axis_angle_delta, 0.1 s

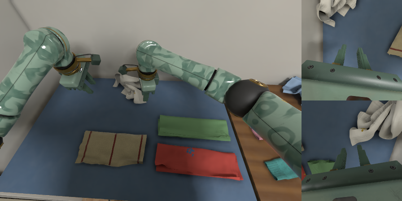R 555 26 840, 5 9 -99, 98 19 6, 30. L 542 233 906, 25 -10 -96, -96 7 -26, 30. Base. Head 0 52. Camera 172 0 1292, 62 0 -79, 0 -100 0

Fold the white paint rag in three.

right position: 0.4 0.8 -1.8; rotation: -0.40 -0.03 0.91 5.6
left position: 0.0 0.0 0.0
base: 0.0 0.0 0.0
head: 0.0 0.1
